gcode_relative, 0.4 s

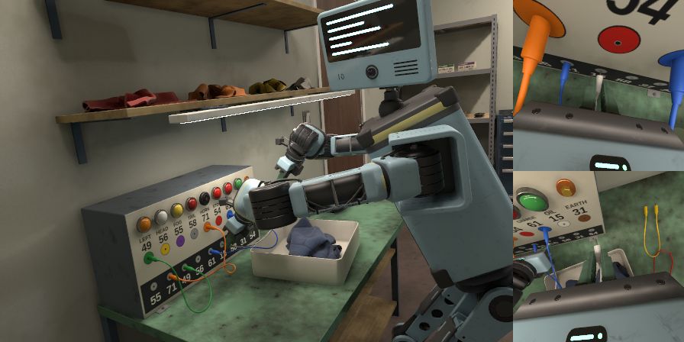R 493 -99 235, 56 -14 -82, -26 -97 -2, 11. L 631 78 83, 58 -15 -80, -25 -97 0, 10. Base. Camera 124 1125 560, 34 -92 -20, -94 -32 -10

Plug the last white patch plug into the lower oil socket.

T1 G91 G1 X0.0 Y0.0 Z0.0 A0.0 B0.0 C0.0 S0.2
T2 G91 G1 X8.9 Y-2.3 Z0.3 A0.0 B0.0 C0.0 S0.0
